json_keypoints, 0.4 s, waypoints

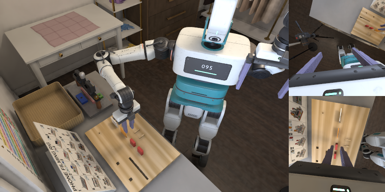R 396 -308 156, 0 -1 -100, -85 52 0, 28. L 325 183 536, 0 0 -100, 0 -100 0, 128. Base. Camera 915 -40 1052, -63 -22 -75, -32 95 -1
{"right": {"points": [396.5, -307.2, 275.6, 417.1, -320.6, 155.7, 375.9, -295.5, 155.5]}, "left": {"points": [324.5, 182.9, 656.0, 324.8, 108.8, 536.0, 324.6, 256.8, 535.9]}, "base": [0.0, 0.0, 0.000]}

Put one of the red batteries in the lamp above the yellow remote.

{"right": {"points": [438.1, -238.9, 243.5, 459.4, -251.1, 123.6, 417.9, -226.4, 123.5]}, "left": {"points": [324.7, 183.1, 656.0, 324.9, 108.9, 536.1, 324.7, 256.9, 535.8]}}
